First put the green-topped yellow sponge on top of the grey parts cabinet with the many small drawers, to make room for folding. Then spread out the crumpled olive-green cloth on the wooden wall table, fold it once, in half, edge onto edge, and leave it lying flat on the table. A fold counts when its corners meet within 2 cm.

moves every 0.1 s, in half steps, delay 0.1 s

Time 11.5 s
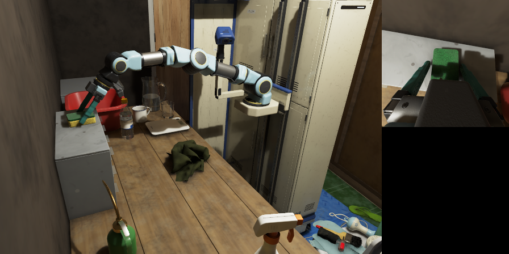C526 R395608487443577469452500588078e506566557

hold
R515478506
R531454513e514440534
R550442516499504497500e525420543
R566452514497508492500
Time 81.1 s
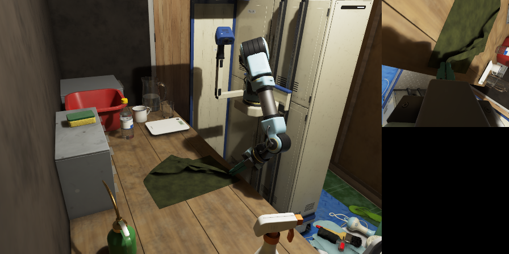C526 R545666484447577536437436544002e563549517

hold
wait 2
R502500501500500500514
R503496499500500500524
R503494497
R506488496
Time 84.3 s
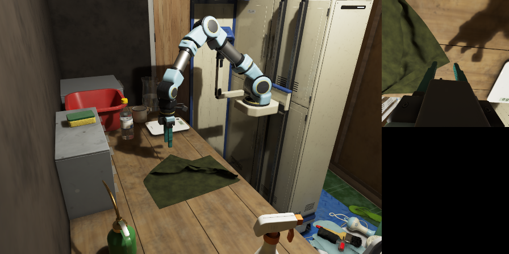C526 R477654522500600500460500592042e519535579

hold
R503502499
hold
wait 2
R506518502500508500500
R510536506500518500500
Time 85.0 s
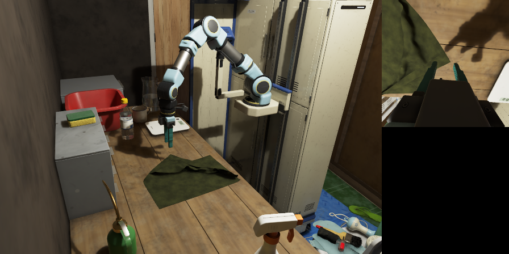C526 R477654522500600500461500592042e519535579

R511546509500522500500
R510546508500522500500
R507546505500514500500
R504544502
R501542503
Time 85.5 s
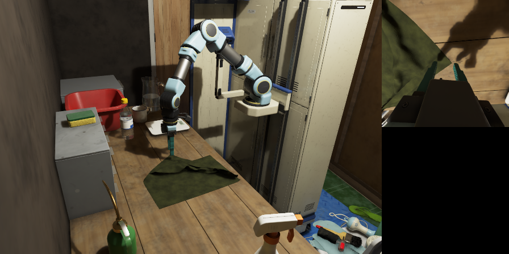C526 R480666523500600500476500597042e517538575

R502538501500500500489e485520494
R503524493
R507512488500500500479
R509512489
R508512490503500499490
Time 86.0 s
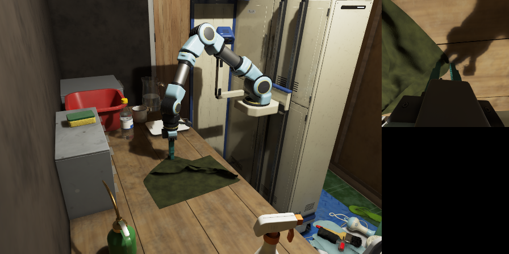C526 R481671521500600499476501597020e515541573

R510512491503500499490
R509512493503500499493
R510512496503500499495
R509510499
R510498496
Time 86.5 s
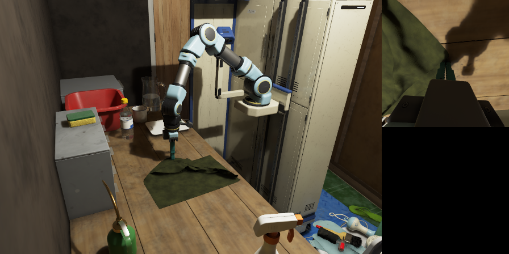C526 R482671519500600500477500597003e516541570

R513484490
R512474488500500500500
R508476490
R505488498
hold
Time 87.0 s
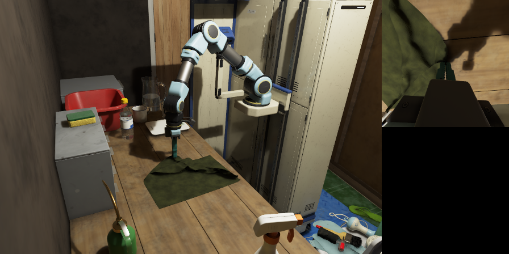C526 R484666517500600500477500597003e518539570

R500500500
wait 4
R499502502
hold
hold
R500502500
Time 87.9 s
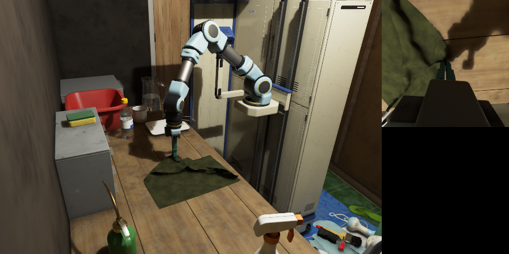C526 R484666517500600500477500597003e519538570

hold
R498492490
R496472474500504500500
R494452458500506500500e509492495
R490440446500508500500
R488438441499510502500
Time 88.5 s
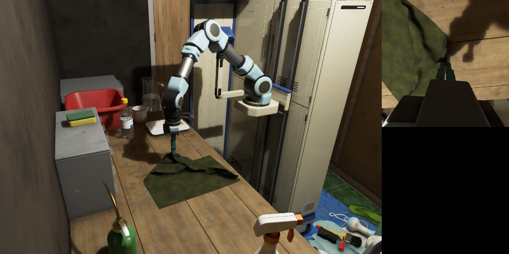C526 R483658510500600500480500598003e520537569

R492438432497510501500
R493440428497510501500
R495444424497510501500
R496458422497512503500
R495476420497512503500
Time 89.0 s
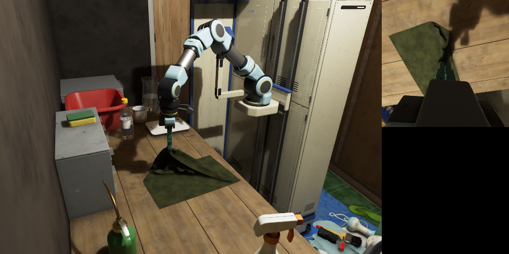C526 R480642491499600499489501599003e524537561

R495498420497512503500e497538451
R493522423497512503500
R492540432495510502500
R493546434495510502500
R490550435497510503500
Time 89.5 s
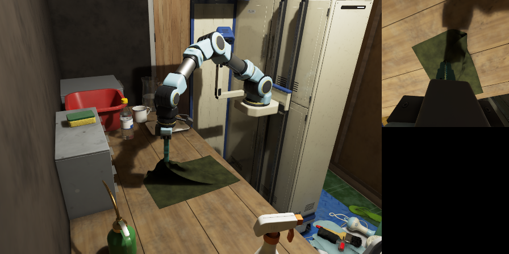C526 R478645470497600496500504600003e523548547

R492550436497508503500
R493546443497508503500
R495534455497506503500
R496520472497504501500
R498510488
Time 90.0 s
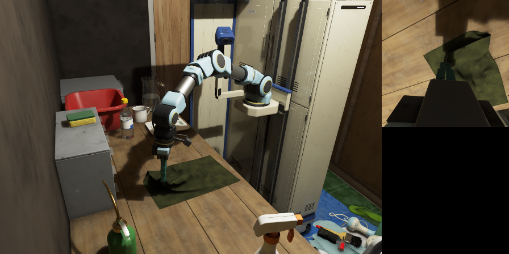C526 R477656456495600494507506600003e523564534

hold
hold
hold
hold
R501514483495506502500
R501528466492510503500
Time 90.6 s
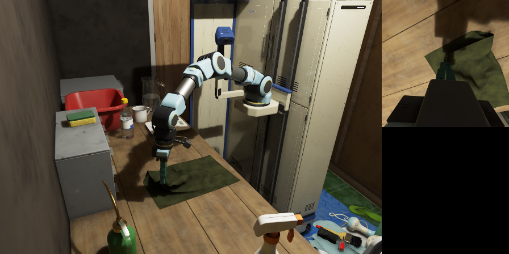C526 R476657454494600493508507599003e523566533

R504536458495512502500
R502534460495514502500
R504532460492512503500
R502526468492510503500
R503516482
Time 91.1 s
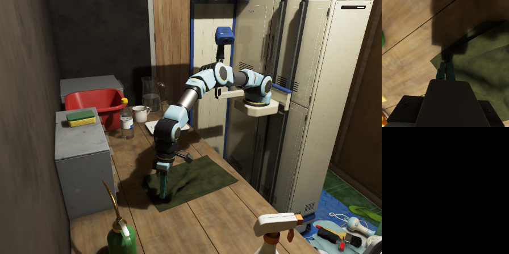C526 R477666444491599488519514597003e525574526

hold
hold
R500502500
hold
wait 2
R503500497498508499500
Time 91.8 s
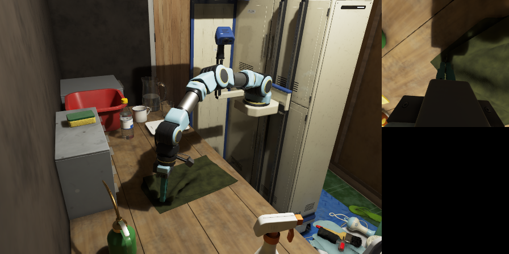C526 R477667442491599487520515597003e526577525

R508498490496516500500
R510504487496514500500
R508510486498506499513
R505508487
R503502493500502500520
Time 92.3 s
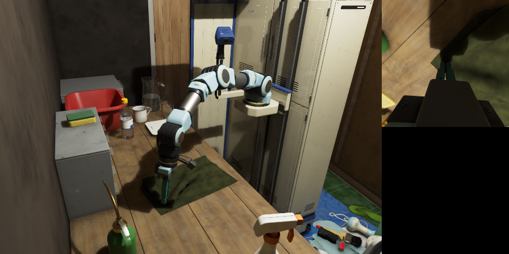C526 R479668440490598486529517594006e527577524

R498498495
R498498490497500501500
R495492481491500505500
R494480478488500508500
R501452498494498504500e497458518
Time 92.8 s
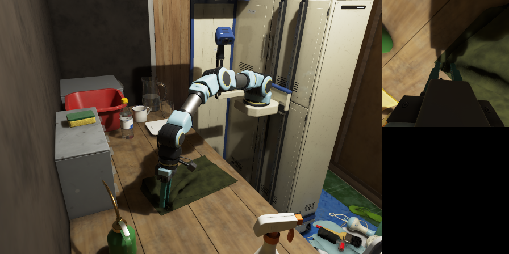C526 R478667436488598483529520594026e528578522

R509428525505494498500
R515426547515490491500
R523440555522488488500
R518458551520488489500
R515470537515492491500
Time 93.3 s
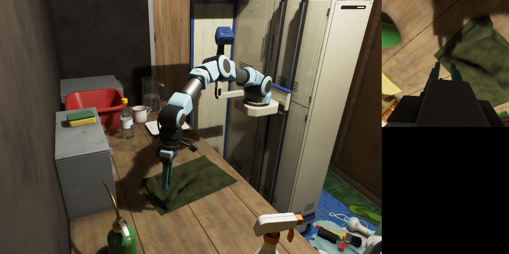C526 R481651443492599489523513596026e528567527

R507486520509496495500
hold
hold
hold
R496518488503492503510
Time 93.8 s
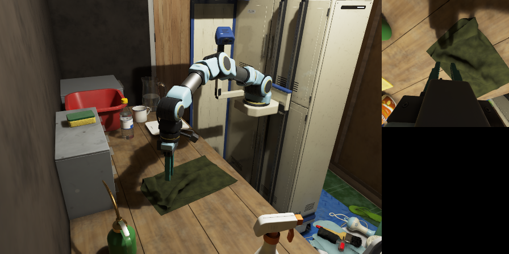C526 R483646448497600495520505598026e528565528

R494538474504484506500
R491556459505480509500
R488560456506476511500
R491556464505478509500
R493546475503484508500
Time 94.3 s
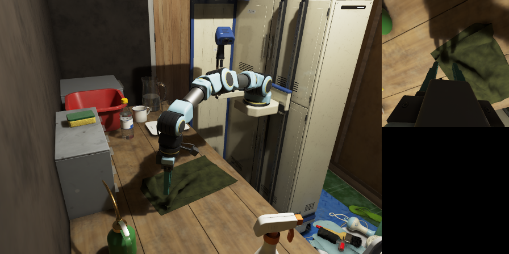C526 R481657440491600499505502600036e531582519

R495542485502492505500
R499540491e518572482
R499540497e510550491
R498534499500500500489e501518503
R498520506e486470514
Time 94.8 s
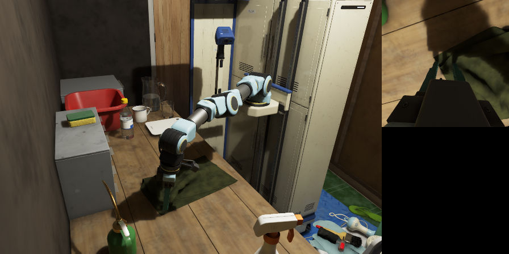C526 R480668437488599500498500600036e536602513

R501508513500500500490e476432522
R501500518500500500490
R504502517500500500490
R504500510500500500492
R503502508500500500493
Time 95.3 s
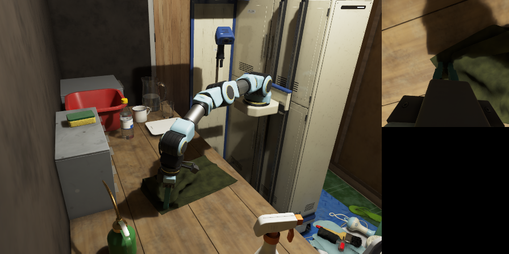C526 R480671440488599500497500600014e531590517

R504502506
R503498503500500500495
R503486503
R502474505
R502472505
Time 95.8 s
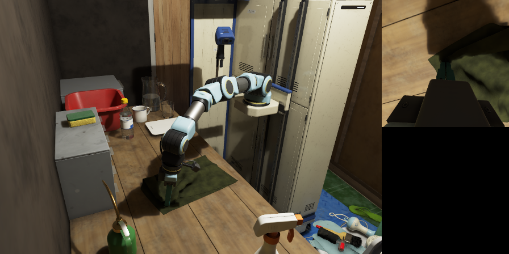C526 R481669441488599500497500600002e531586518

R502478505
hold
hold
R500500500
hold
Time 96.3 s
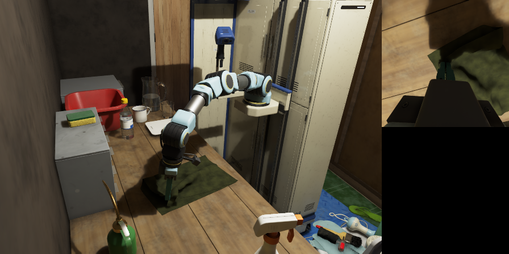C526 R481665442488599500497500600002e531581519

hold
hold
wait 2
R498482504496508498500
R498460510492516494500
R496444516489522491500
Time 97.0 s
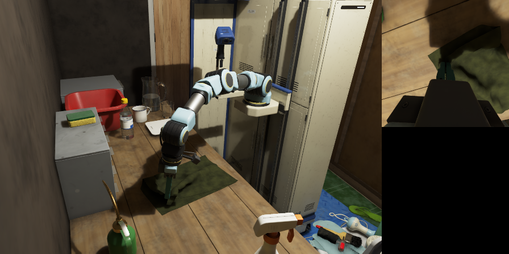C526 R481662442488599498501502600002e530580520

R494446515489524491500
R494468504490524494500
R492498492488524497500
R492524482488520502500
R492536477490516504500
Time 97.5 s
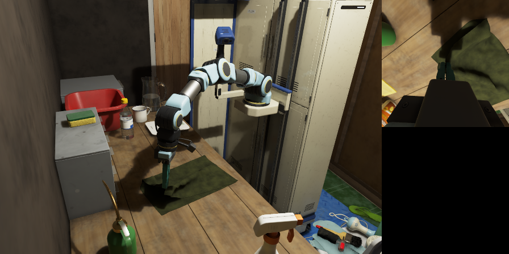C526 R479654443492599490523512597002e528570526

R494540478490514504500
R495532481490512502500
R496518490495508502500
hold
R500500500
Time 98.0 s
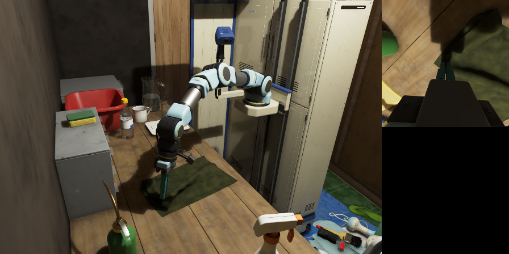C526 R478661439489598484533519593002e528574524

hold
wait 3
R502512494497500501500
R507522488
R511526485497500501500
R508524486497500503500
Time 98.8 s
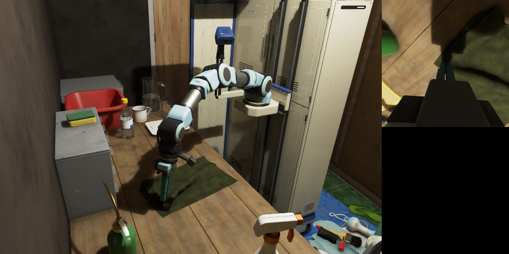C526 R479663437488598483532520593002e528575523

R508524486e499516497
R507522488497500501514e497516497
R501512492
R500502494498500499521
R500498494
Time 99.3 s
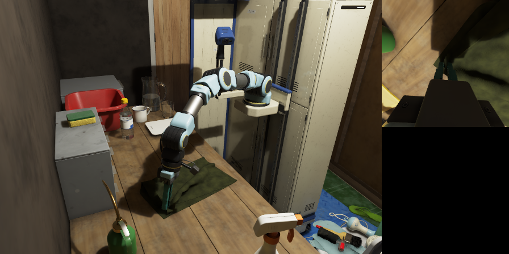C526 R480668434487597481532522592014e528579522

R499496491499500502500
R495490485494500504500
R494480482489500506500
R501458498493498506500
R511440515502494501500
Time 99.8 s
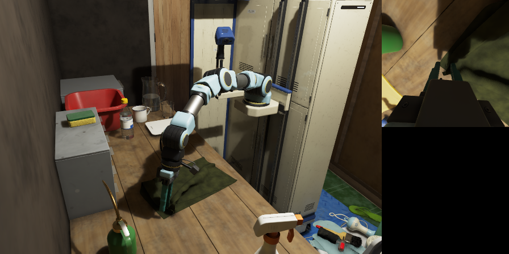C526 R479666431485596477532527591027e529578522

R517444527509488495500
R522464531516480492500
R525472532521476491500
R527472535521476491500
R527472535518478492500
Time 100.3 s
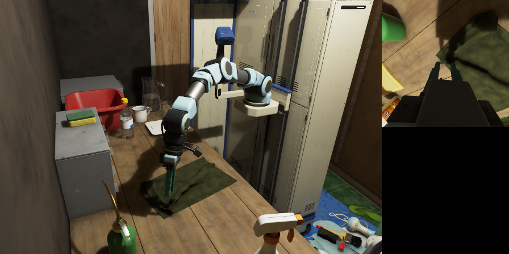C526 R484653437491598485519517597027e530569525

R524474532516480492500
R520480526514484493500
R515488517510490496500
R507494509505494498500
R501500503503498499500
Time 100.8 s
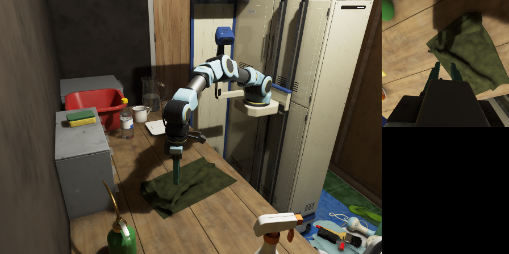C526 R490647444498600497503503600027e531567525

hold
hold
R513502510500490500512
R530504521500480500500
R542504529500472500500
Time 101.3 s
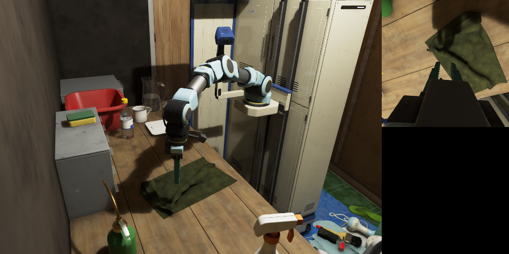C526 R491647445499600498500502600030e531566525

R548506531500466500500e498446536
R551506534502464501500e498450536
R551504534502466501500
R553506533501466498500
R551506534501464498500
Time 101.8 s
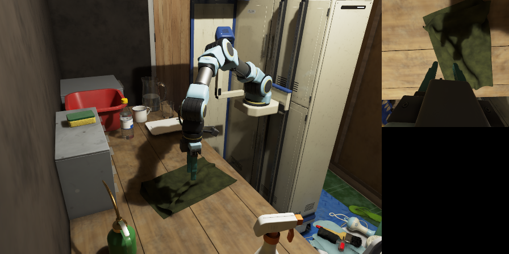C526 R504648453499600499470501595039e531552534

R553506535500464500500
R551504534502464501500
R551504534503464499500
R553506535503466499500
R551506534500466500500e503478525
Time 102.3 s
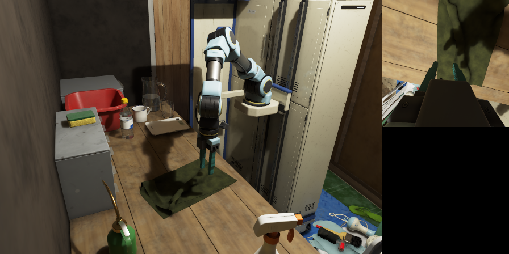C526 R518649462499600499439500579039e533542541

R551506534501464498500
R551506534503464499500
R551506532502466501500
R551504532500466500500
R545504532501468498500
